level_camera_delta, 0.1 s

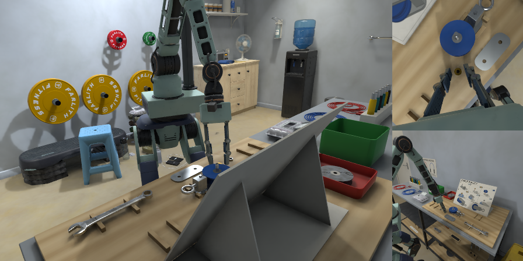R 59 380 750, 4 95 -32, -99 0 -11, 38. Base. Camera 424, -1 35 94, 100 4 0

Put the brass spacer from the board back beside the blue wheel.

R500504500500500500499 B500500500
